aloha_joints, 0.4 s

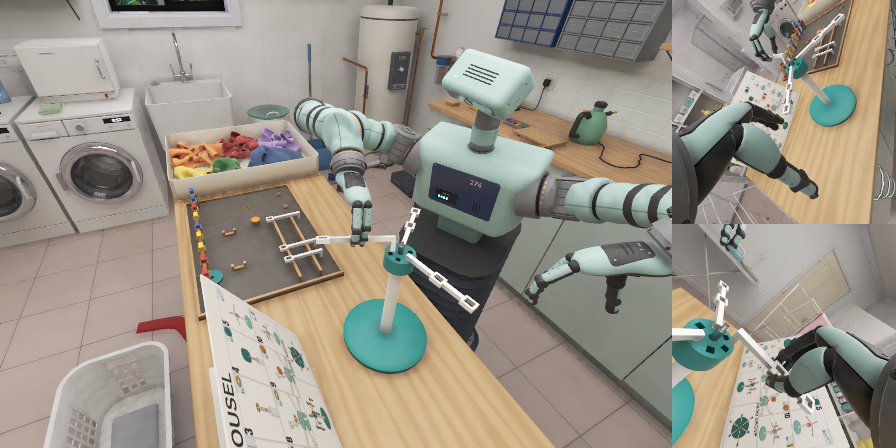R joints 114 59 -73 95 104 -54 37, 580 -17 292, 28 22 -94, 63 70 35, 13, tips 14 25 104, 18 51 105, 3 51 105. L joints -55 134 91 74 164 -97 -9, 503 294 309, 1 1 -100, -47 88 0, 81, tips 13 10 103, 18 -89 104, 3 -90 105. Torso joints 200. Base. Camera 935 231 647, -61 -51 -60, -66 75 2
[-0.963, 2.330, 1.589, 1.297, 2.863, -1.689, -0.156, 1.00, 0.013, 0.010, 0.103, 0.018, -0.089, 0.104, 0.003, -0.090, 0.105, 1.987, 1.024, -1.268, 1.663, 1.814, -0.943, 0.646, 0.16, 0.014, 0.025, 0.104, 0.018, 0.051, 0.105, 0.003, 0.051, 0.105, 0.200, 0.000, 0.000, 0.000]

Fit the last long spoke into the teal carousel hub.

[-0.963, 2.331, 1.588, 1.296, 2.863, -1.689, -0.156, 1.00, 0.013, 0.010, 0.103, 0.018, -0.089, 0.104, 0.003, -0.090, 0.105, 1.969, 1.016, -1.254, 1.644, 1.852, -0.945, 0.574, 0.01, 0.016, 0.044, 0.098, 0.017, 0.039, 0.100, 0.004, 0.047, 0.103, 0.200, 0.000, 0.000, 0.000]
